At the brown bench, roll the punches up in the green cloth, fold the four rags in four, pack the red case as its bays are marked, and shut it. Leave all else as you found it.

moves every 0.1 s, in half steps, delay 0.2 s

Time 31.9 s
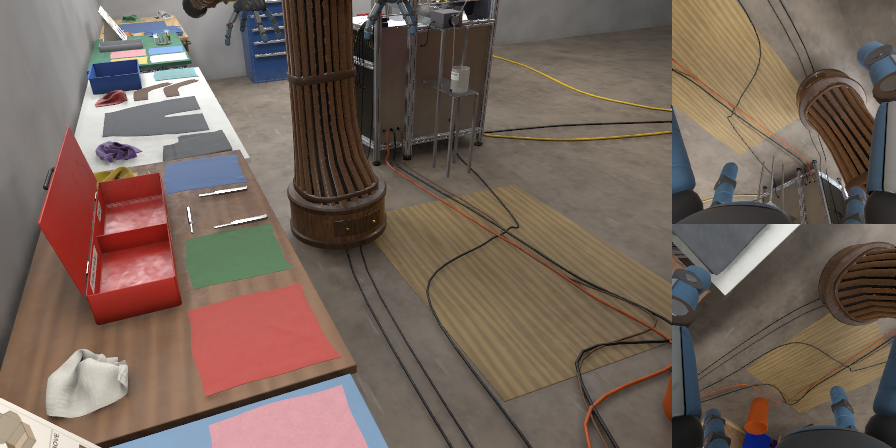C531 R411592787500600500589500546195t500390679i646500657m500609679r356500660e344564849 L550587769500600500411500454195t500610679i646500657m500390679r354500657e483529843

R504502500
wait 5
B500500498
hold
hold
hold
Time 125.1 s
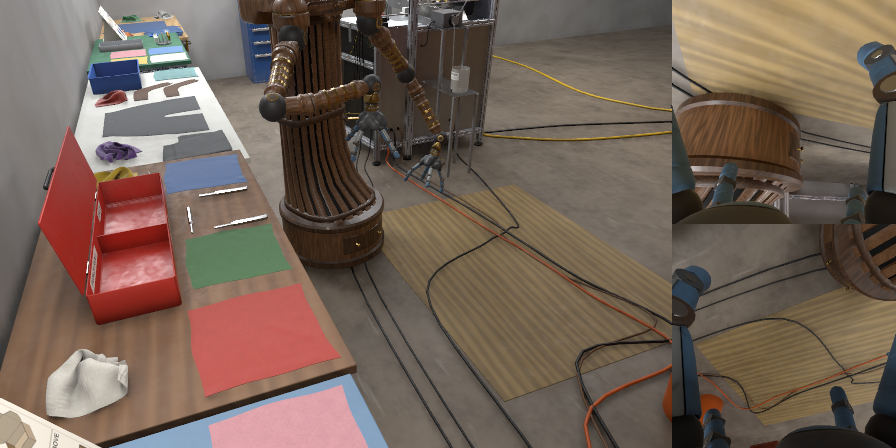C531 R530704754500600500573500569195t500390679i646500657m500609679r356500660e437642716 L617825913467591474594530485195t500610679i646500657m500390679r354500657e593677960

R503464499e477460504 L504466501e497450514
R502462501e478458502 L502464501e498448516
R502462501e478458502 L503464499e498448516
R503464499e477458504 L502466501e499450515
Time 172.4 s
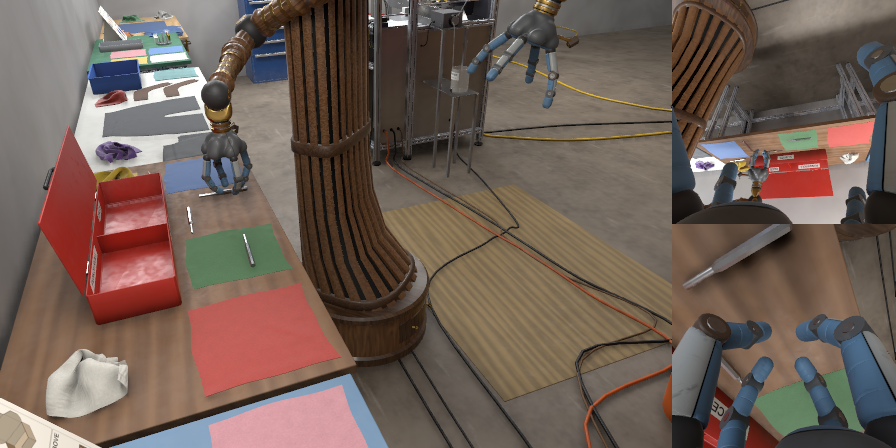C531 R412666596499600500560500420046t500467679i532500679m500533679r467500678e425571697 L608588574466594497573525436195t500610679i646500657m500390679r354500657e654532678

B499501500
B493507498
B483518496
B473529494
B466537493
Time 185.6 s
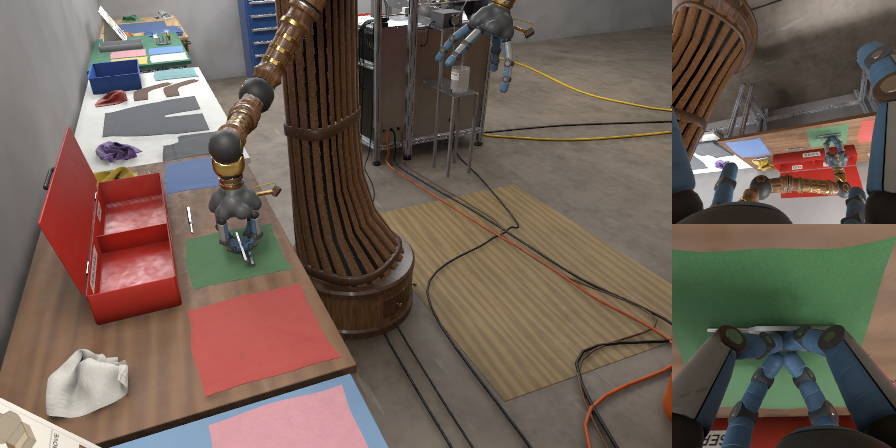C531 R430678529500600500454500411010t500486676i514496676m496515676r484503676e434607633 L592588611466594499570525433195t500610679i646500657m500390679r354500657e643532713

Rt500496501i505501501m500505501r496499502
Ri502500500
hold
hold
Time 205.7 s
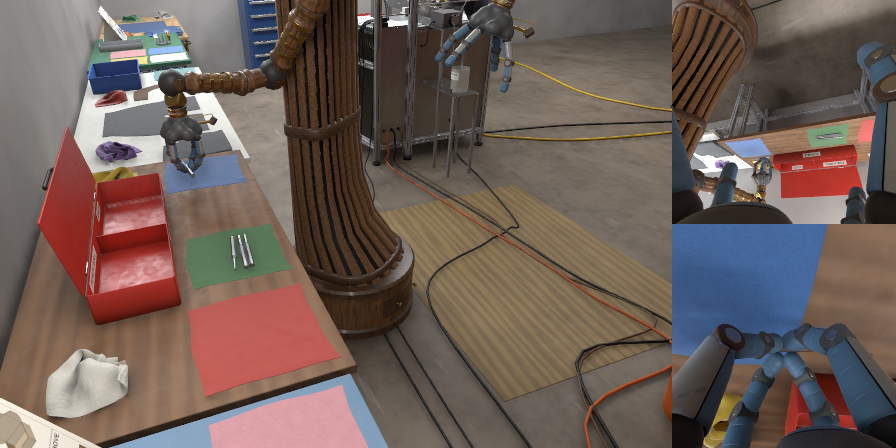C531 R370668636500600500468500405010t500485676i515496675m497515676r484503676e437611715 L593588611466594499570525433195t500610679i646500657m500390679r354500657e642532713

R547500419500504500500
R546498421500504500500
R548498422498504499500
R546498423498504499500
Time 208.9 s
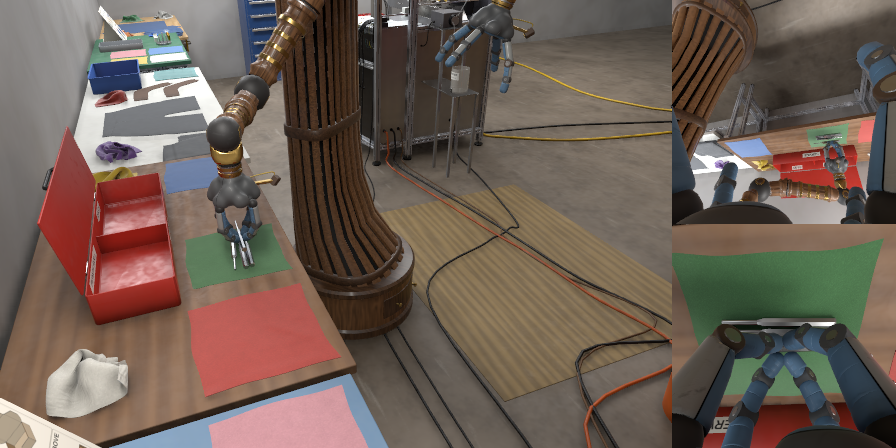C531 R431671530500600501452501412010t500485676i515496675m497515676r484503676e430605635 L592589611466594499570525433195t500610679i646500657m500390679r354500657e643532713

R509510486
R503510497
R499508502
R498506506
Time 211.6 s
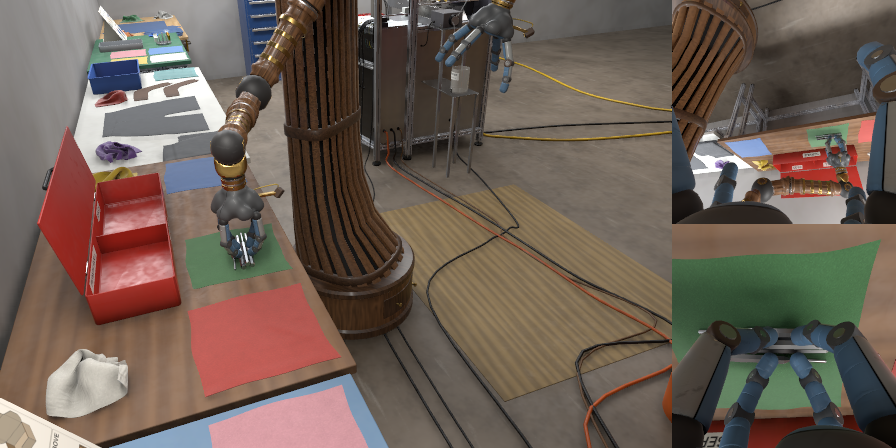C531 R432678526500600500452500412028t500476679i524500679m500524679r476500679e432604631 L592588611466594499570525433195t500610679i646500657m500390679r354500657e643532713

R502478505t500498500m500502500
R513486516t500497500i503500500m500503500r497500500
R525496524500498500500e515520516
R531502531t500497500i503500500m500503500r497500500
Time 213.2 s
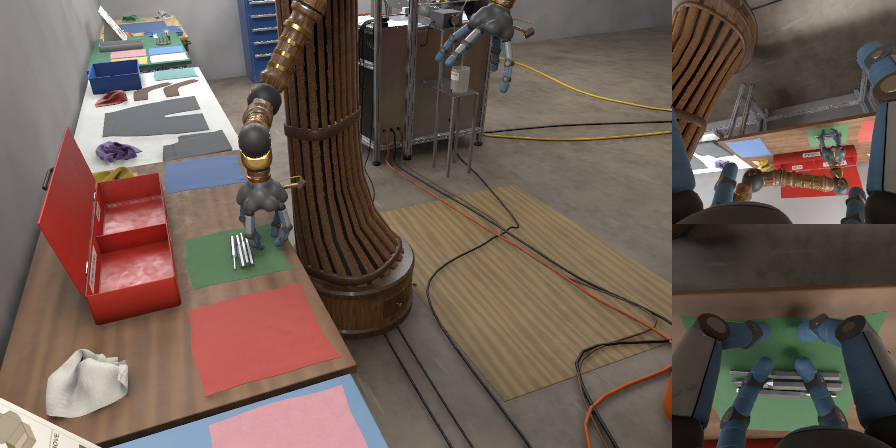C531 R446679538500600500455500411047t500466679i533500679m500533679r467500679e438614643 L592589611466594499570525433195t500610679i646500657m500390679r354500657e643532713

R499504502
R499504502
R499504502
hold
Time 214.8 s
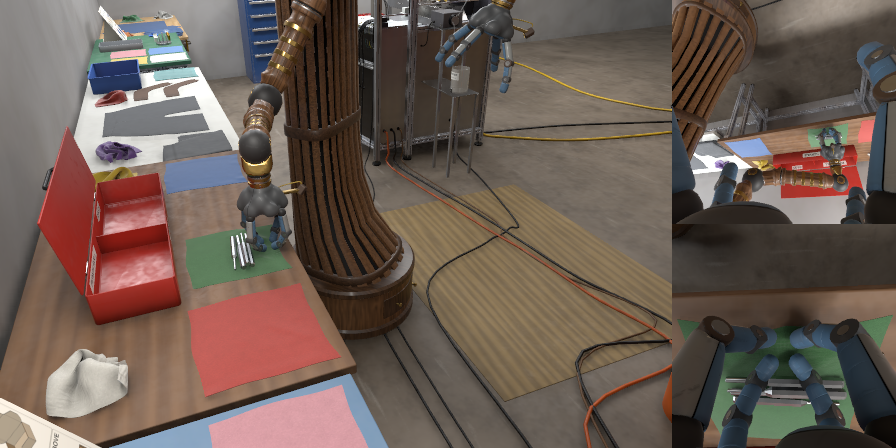C531 R446682538500600500455500411028t500475675i523500675m500522674r477500674e439614643 L592589611466594499570525433195t500610679i646500657m500390679r354500657e643533713

Rt500497502i503500503m500502503r497500503
Rt500493504i511500506m500511506r489500506
Rt500497502i504500503m500505503r496500503
R499498502t500498501i501500501m500501501r499500501
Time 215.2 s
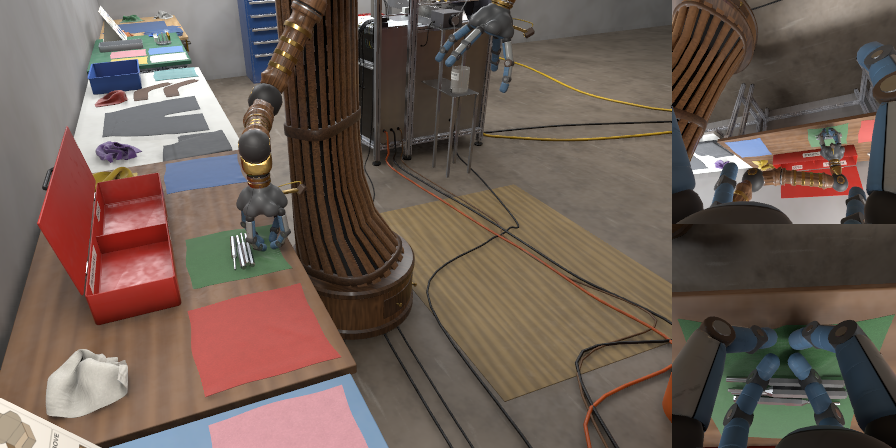C531 R446682538500600500455500411027t500475676i523500676m500522676r477500675e438614643 L593588611466594499570525433195t500610679i646500657m500390679r354500657e643532713

Rt500505498i492500497m500491497r508500497
Rt500511495i485500492m500484492r515500492
Rt500507497i490500495m500489495r510500495
R497498503t500508497i489500495m500489495r510500495
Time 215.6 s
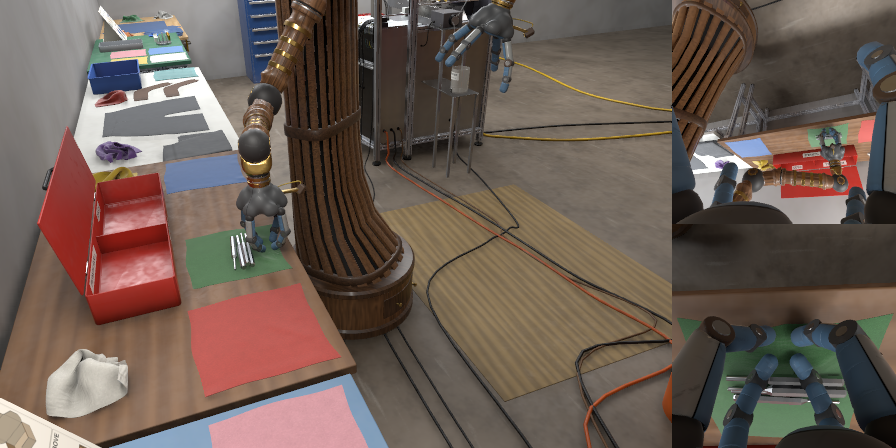C531 R446682538500600500455500411031t500473678i524500677m500524677r475500677e438614643 L593588611466594499570525433195t500610679i646500657m500390679r354500657e643532713

hold
Rm500494497r506500498
R497496501t500503499i494501497m500494497r506501498
hold
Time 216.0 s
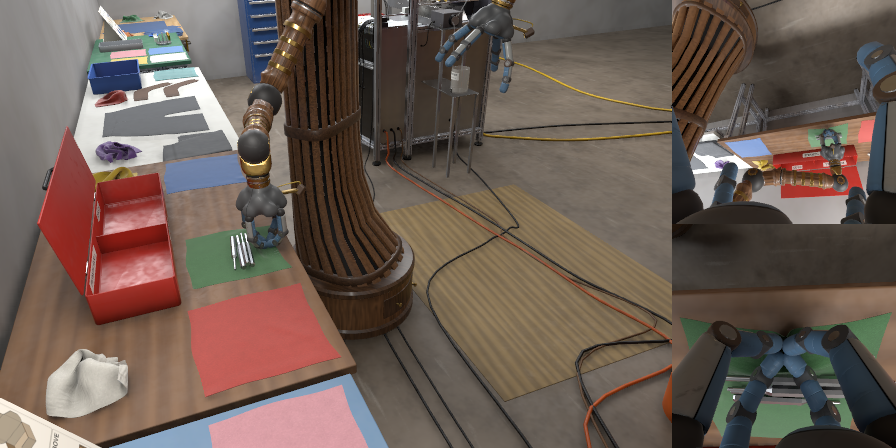C531 R446682538500600500455500411006t500485673i511499671m500510672r488499671e438614643 L592589611466594499570525433195t500610679i646500657m500390679r354500657e643532713

R497498501t500503499i494501497m500493497r506501497
hold
Rt500503499i493501497r507501497
R497498503m500493496
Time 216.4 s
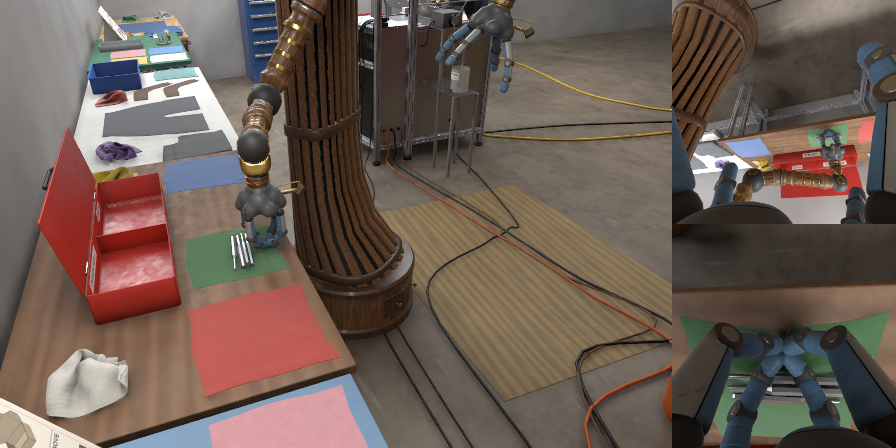C531 R445682538500600500455500411004t500486673i511499672m500510672r489499672e438614642 L592588611466594499570525433195t500610679i646500657m500390679r354500657e643532713

hold
Rt500504498i492501496m500492495r508501496
hold
R497498501
Rm500491495
Rt500505498
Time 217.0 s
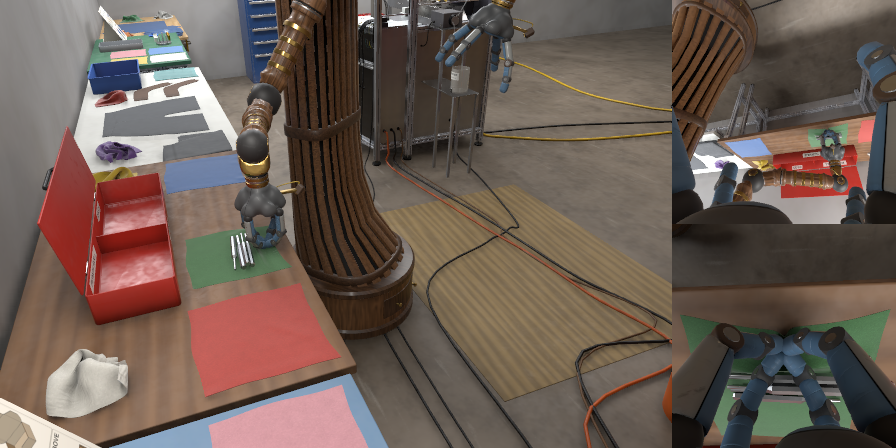C531 R445682538500600500455500411004t500486674i510499673m500510673r490499673e438613642 L592588611466594499570525433195t500610679i646500657m500390679r354500657e643532713

hold
Ri492501495r508501495
Ri491501495m500490495r509501495
Rt500505497
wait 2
R499494504
R497486503
R497482501
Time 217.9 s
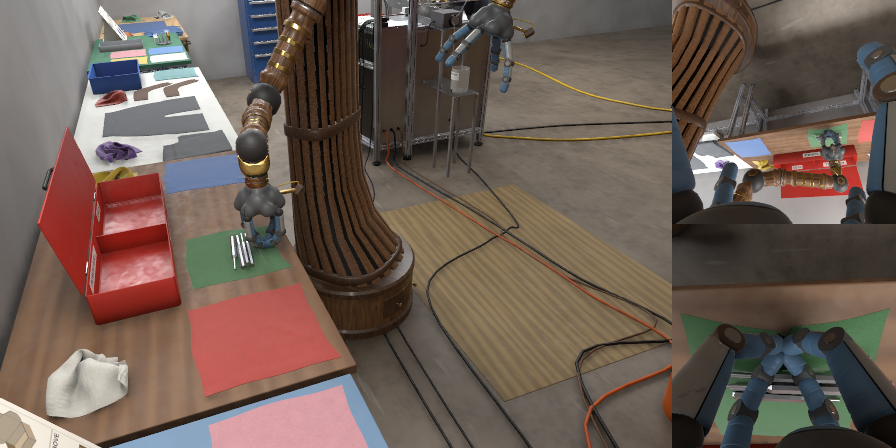C531 R445682538500600500455500411003t500487674i510498673m500510674r490499673e438613642 L592588611466594499570525433195t500610679i646500657m500390679r354500657e643532713

R497482501t500505497i491502495
R499482502
R497480501m500490494e503498493
R497482503
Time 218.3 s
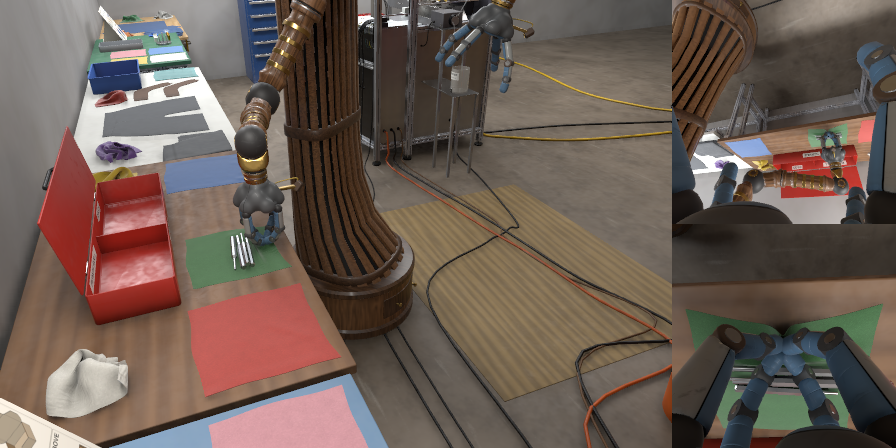C531 R444679537500600500455500411003t500487674i510498673m500510674r490499673e437613642 L592588611466594499570525433195t500610679i646500657m500390679r354500657e643532713

R499484504
Rt500496504i505501505m500504505r495501505
R499494502
Rt500499503i503501504m500502504r497501504
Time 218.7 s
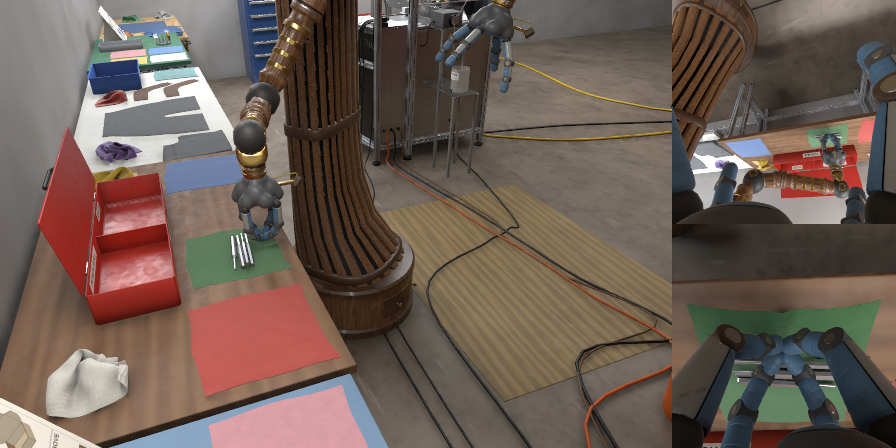C531 R444675537500600500455500411004t500487674i510499674m500510674r489499673e437613642 L593588611466594499570525433195t500610679i646500657m500390679r354500657e643532713

Rt500502501i498501501m500497501r502501501
Rt500504501i496501501m500495501r503500501
Rt500504500i495500500m500495499r504500500
Rt500505500i495500500m500494499r505500500
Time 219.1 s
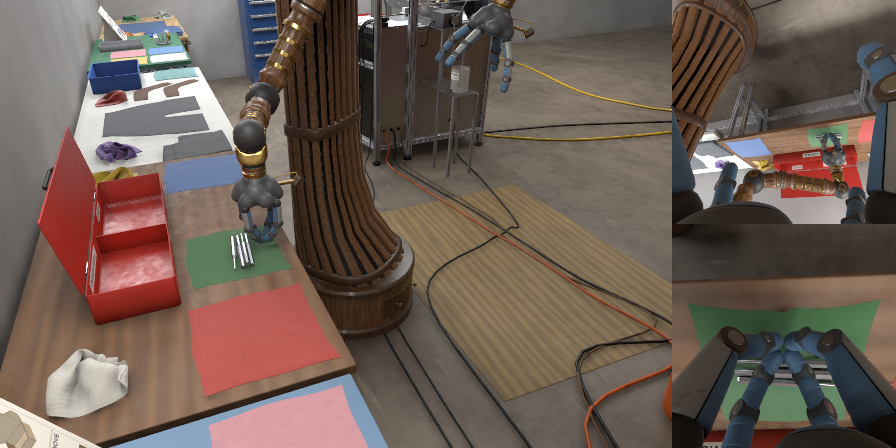C531 R444675537500600500455500411008t500485679i514500679m500512679r486500679e437612642 L592589611466594499570525433195t500610679i646500657m500390679r354500657e643532713

Rt500500499i500500499m500501499r500500499
R503494503500488500500t500499500i501500499m500502499
R507490505500474500500t500501499i500500498m500501498r501500499
R509488505500468500500t500496500i504500499m500505499r496500500
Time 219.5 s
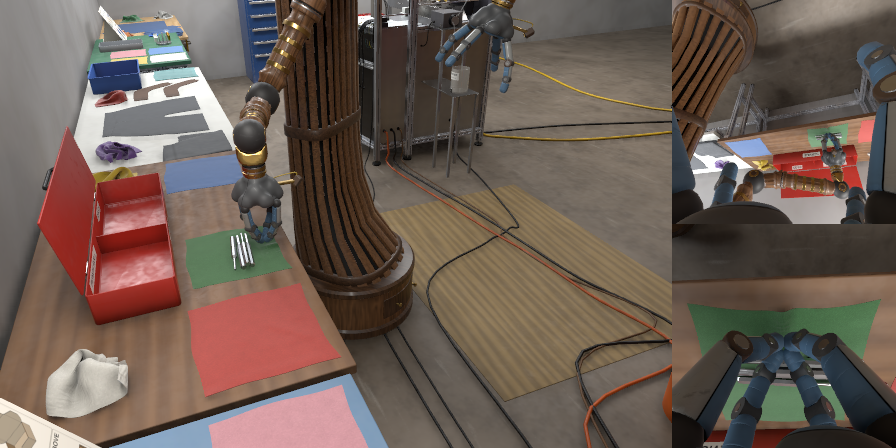C531 R444675537500600500456500410005t500487679i513500680m500512680r487500679e437612642 L592588611466594499570525433195t500610679i646500657m500390679r354500657e643532713

R508488507500466500500t500499500i501500500m500502500r499500500
R508490507500466500500t500494500i506500500m500507500r494500500
R509488505500466500500t500499500i502500500m500502500r498500500
R509488505500466500500t500494500i507500500m500507500r493500500
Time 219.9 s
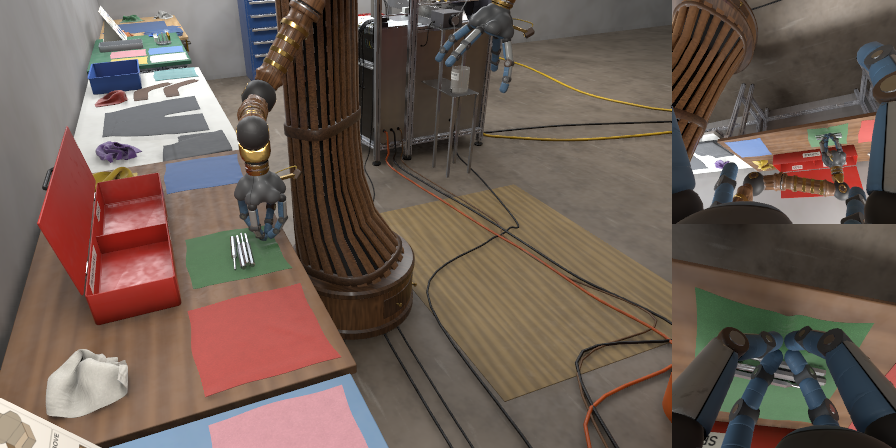C531 R446673538500600500479500402011t500485679i515500679m500515679r485500679e434611642 L592588611466594499570525433195t500610679i646500657m500390679r354500657e643532713

R509488505500466500500t500499500i502500500m500502500r498500500
R511488506500466500500t500494500i507500500m500507500r493500500
R509488505500466500500t500498500i502500500m500502500r498500500
R508488507501466498500t500493500i507500500m500507500r493500500e491490495
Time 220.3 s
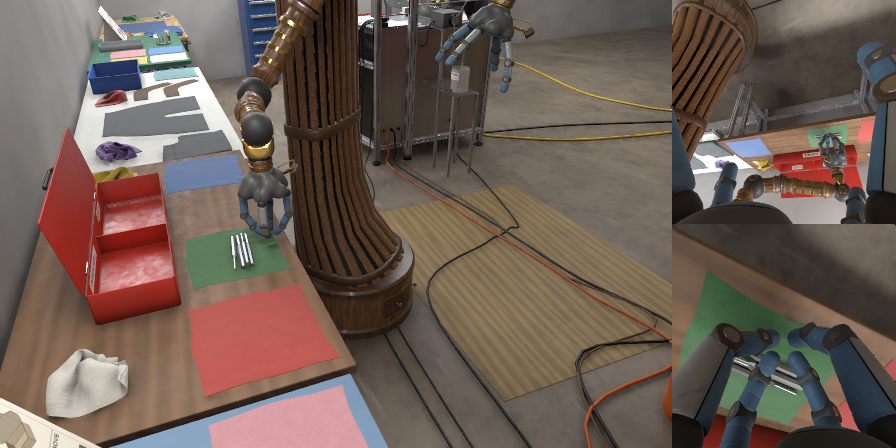C531 R448671539499600500505500400020t500480679i520500679m500520679r480500679e431608642 L592589611466594499570525433195t500610679i646500657m500390679r354500657e643532713

R508488507501466498500t500490500i510500500m500510500r490500500
R507492505500478500500
R503496503500492500500
hold
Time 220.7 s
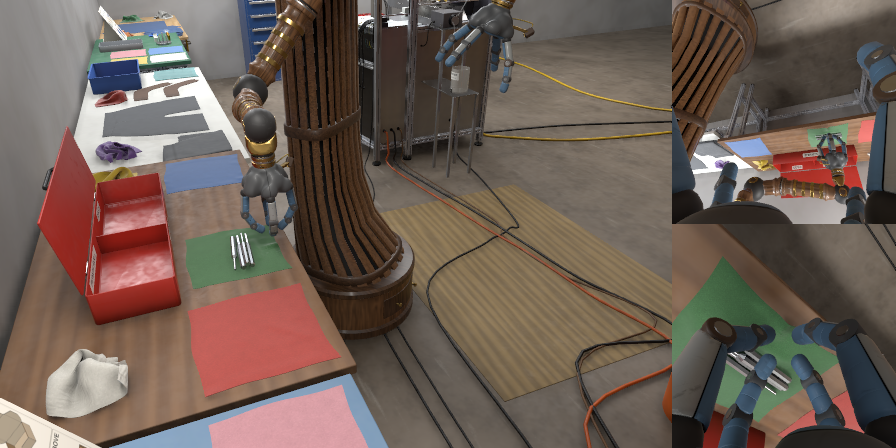C531 R450669539500600500530500405038t500471679i528500678m500528678r472500678e428606641 L592588611466594499570525433195t500610679i646500657m500390679r354500657e643532713

hold
hold
Rt500492503i512500504m500508503r488500504
Rt500470507i533500508m500530507r466500507
Rt500448506i582500497m500554505r418500497
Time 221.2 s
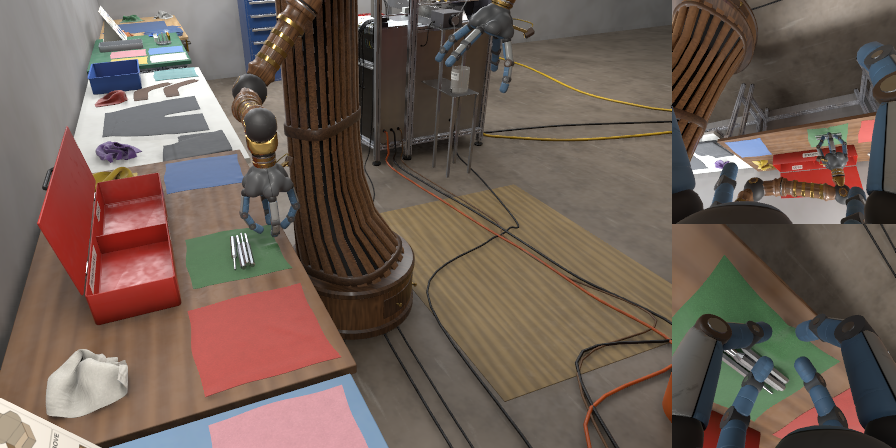C531 R450669539500600500531500405045t500467679i533500679m500533679r467500679e427606641 L592589611466594499570525433195t500610679i646500657m500390679r354500657e643532713

Rt500440498i589500484m500559499r411500484
Rt500455493i567500478m500549493r433500479
Ri532500483
Rt500489496i516500489r485500489
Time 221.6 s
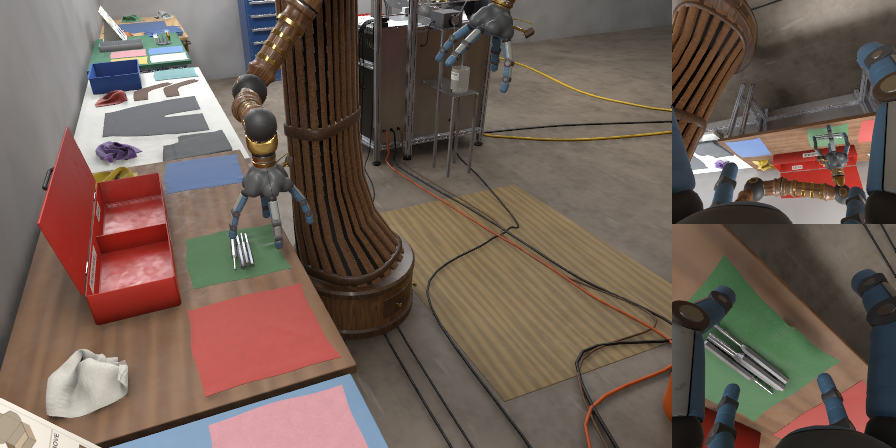C531 R450669539500600500531500405163t500407684i618500676m500590684r382500676e427606641 L592588611466594499570525433195t500610679i646500657m500390679r354500657e643532713

Ri512500491r491500493
Ri509500493r491500492
Rm500501500
Rt500507500m500496500
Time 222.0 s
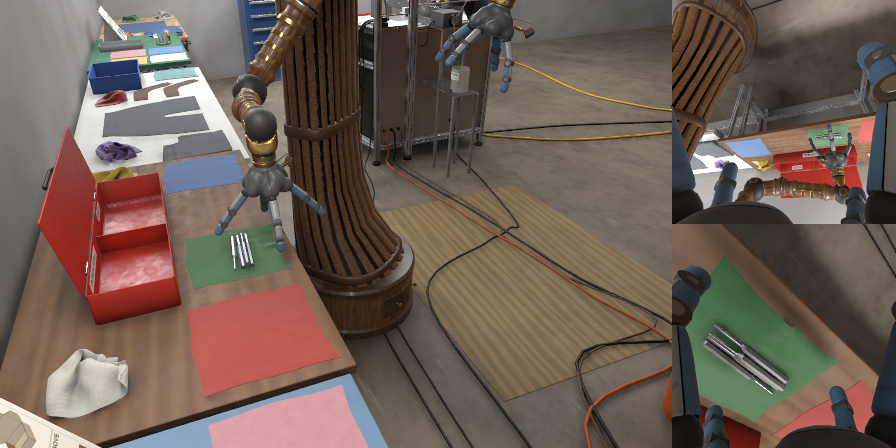C531 R450669539500600500531500405195t500390678i642500661m500609679r358500661e427606641 L592588611466594499570525433195t500610679i646500657m500390679r354500657e643532713

R499500502t500513501m500490500
Rt500513500m500488500
R499502502t500509500m500489500
R499502504t500506500m500489500
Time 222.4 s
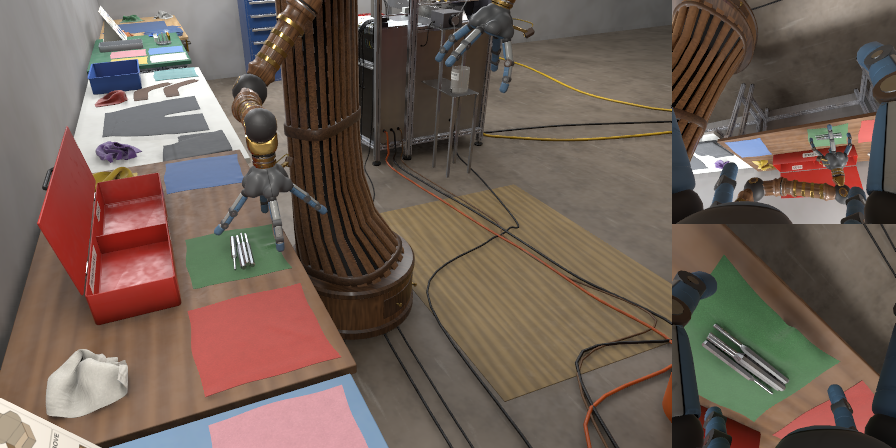C531 R450669539500600500531500405182t500400679i645500658m500602679r359500662e427606641 L592588611466594499570525433195t500610679i646500657m500390679r354500657e643532713

R499502504t500504500m500489500
R499502504t500505500m500489500
Rt500507500m500489500
R499502502t500508500m500488500
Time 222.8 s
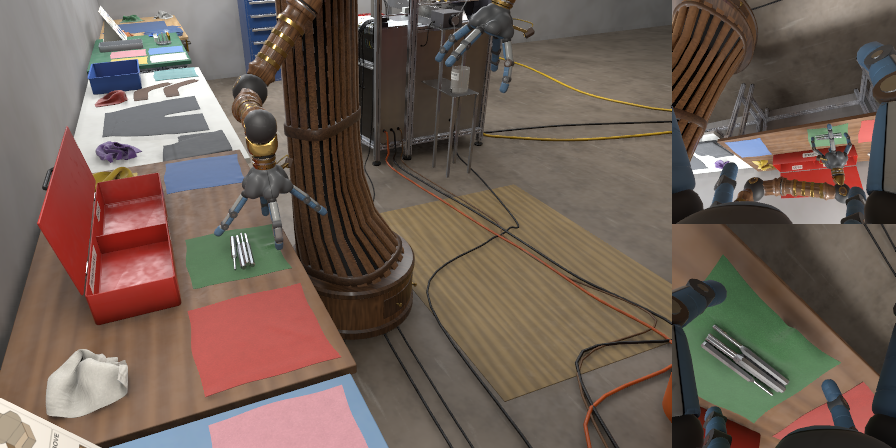C531 R450670539500600500531500405160t500408679i645500658m500588679r359500662e428606641 L592588611466594499570525433195t500610679i646500657m500390679r354500657e643532713

R499502502t500508500m500488500
Rt500508500m500488500
R500500504t500508500m500488500
R500502504t500508500m500488500
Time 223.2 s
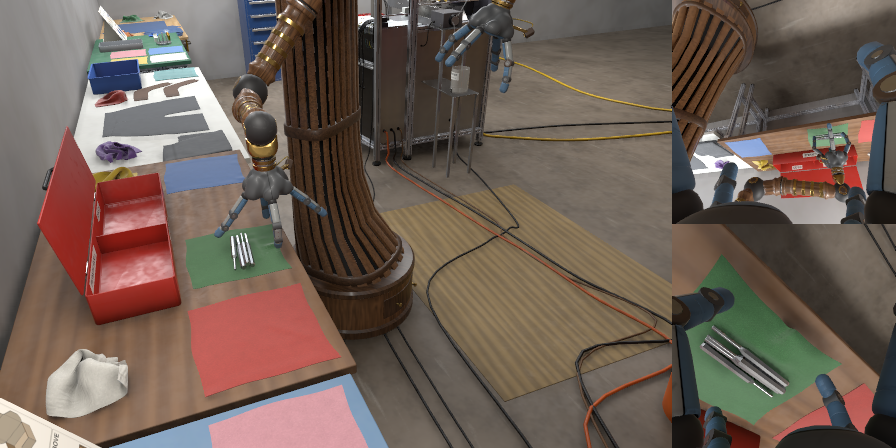C531 R450671539500600501531501405136t500418679i645500658m500574679r359500662e428606641 L592588611466594499570525433195t500610679i646500657m500390679r354500657e643532713

R499502502t500508500m500488500
R499502502t500508500m500488500
R499502502t500511500m500488500
Rt500512500m500487500
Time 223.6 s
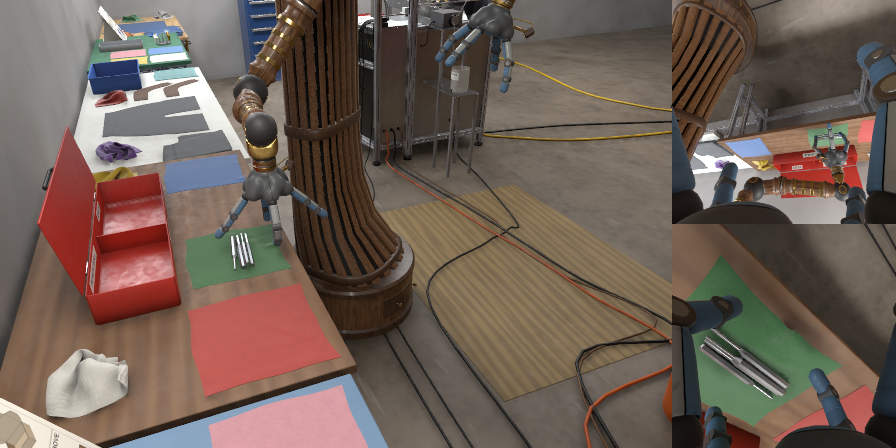C531 R450672539500600501531501405111t500428679i645500658m500559679r359500662e428606641 L592588611466594499570525433195t500610679i646500657m500390679r354500657e643532713

R499500504t500512500m500487500
R499502504t500512500m500487500
R499502502t500512500m500487500
R501502503t500512500m500494500
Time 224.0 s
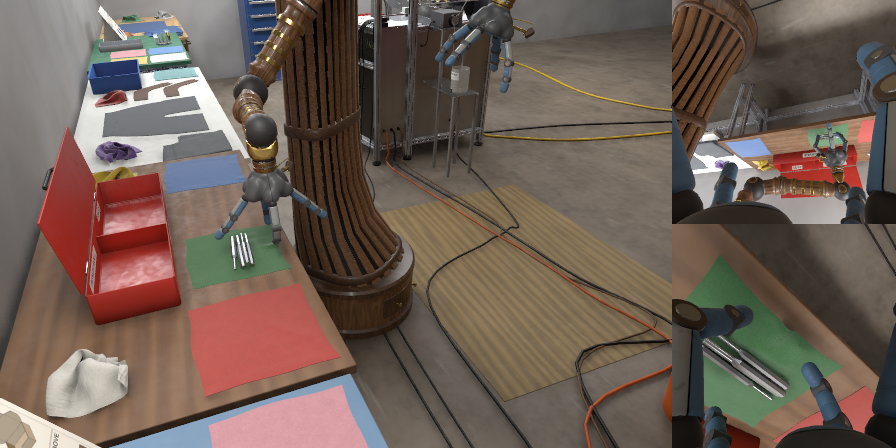C531 R450673539500600500531500405082t500443679i645500658m500544679r359500662e428606641 L592589611466594499570525433195t500610679i646500657m500390679r354500657e643532713

R501502503t500512500m500494500
R499502504t500512500
R499502504t500501500m500496499
Rt500504498i498500502m500492496r497500497
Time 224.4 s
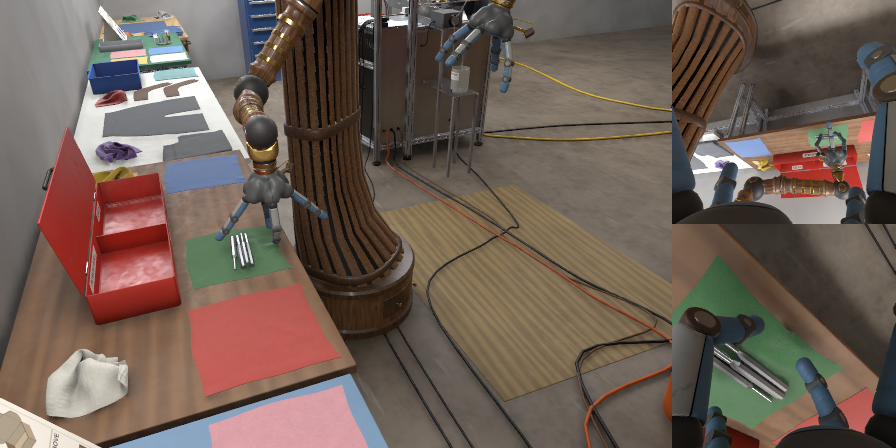C531 R450674539500600500531500405056t500459679i645500658m500534679r359500662e428607641 L592589611466594499570525433195t500610679i646500657m500390679r354500657e643532713

R499502502t500504500i501500499m500500499r495500496
R499502502t500504500m500502501
R499502504t500503501
R499502504t500502499i501500499m500496499r497500497
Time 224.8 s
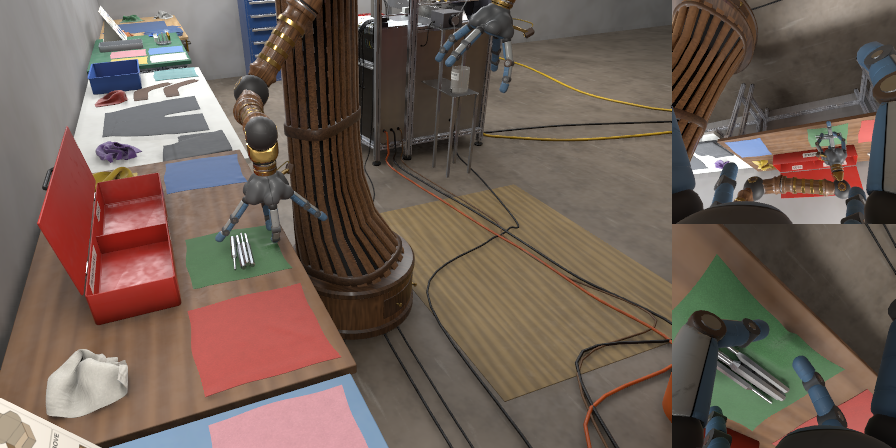C531 R450674539500600500531500405046t500463678i645500658m500529677r359500662e429607642 L592588611466594499570525433195t500610679i646500657m500390679r354500657e643532713

Rt500507497i498500502m500489495r502500502
R501500503t500501500i503500497m500501500r497500497
R501502503i503500497
R499502502m500507503r497500497
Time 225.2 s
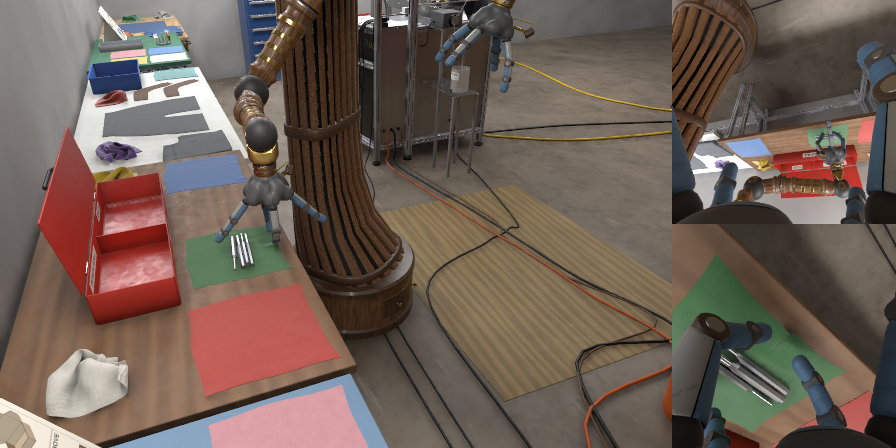C531 R450675539500600500531500405036t500469677i643500661m500525676r358500661e429607642 L592588611466594499570525433195t500610679i646500657m500390679r354500657e643532713

R499502502i504500496
R499502504
R499502504
hold
